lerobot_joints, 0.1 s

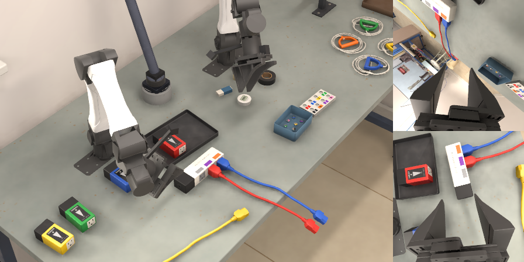R joints -24 5 118 67 55 67, 321 -275 98, 9 58 -81, 99 -9 5, 66. L joints 39 -11 114 35 90 51, 325 45 173, 53 -43 -73, -5 85 -53, 51. Camera 1185 -1160 1387, -48 55 -68, 76 65 -2
{"right_j1.pos": -24.3, "right_j2.pos": 5.0, "right_j3.pos": 118.5, "right_j4.pos": 67.3, "right_j5.pos": 55.4, "right_j6.pos": 66.6, "right_grip.pos": 88, "left_j1.pos": 38.6, "left_j2.pos": -11.4, "left_j3.pos": 113.6, "left_j4.pos": 34.7, "left_j5.pos": 90.1, "left_j6.pos": 50.9, "left_grip.pos": 68}

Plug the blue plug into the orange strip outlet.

{"right_j1.pos": -26.2, "right_j2.pos": 2.9, "right_j3.pos": 116.3, "right_j4.pos": 72.3, "right_j5.pos": 55.7, "right_j6.pos": 64.5, "right_grip.pos": 88, "left_j1.pos": 38.6, "left_j2.pos": -11.4, "left_j3.pos": 113.6, "left_j4.pos": 34.7, "left_j5.pos": 90.1, "left_j6.pos": 50.9, "left_grip.pos": 68}
